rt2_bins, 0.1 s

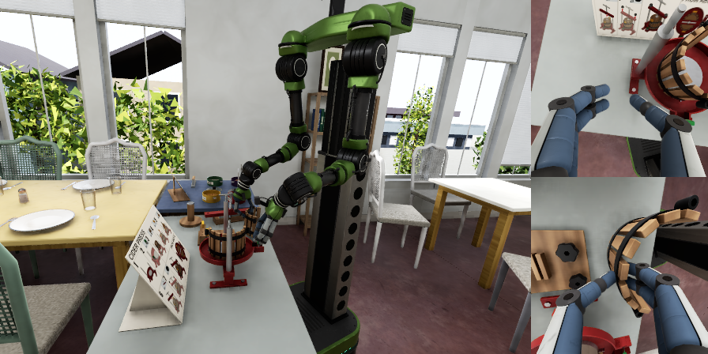R 321 -190 835, -20 5 -98, -95 22 21, 6, tips 0 -12 144, 12 12 147, -12 11 146. L 481 208 941, 48 -11 -87, -31 -95 -5, 27, tips 0 23 145, 12 -22 147, -12 -21 146. Base. Camera 900 920 1386, -51 -82 -27, -86 51 5

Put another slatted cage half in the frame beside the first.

0 128 128 129 128 128 128 255 128 128 128 128 128 128 128 128 128 128 128 128 128 128 128 199 128 128 128 128 128 128 128 128 128 128 128 128
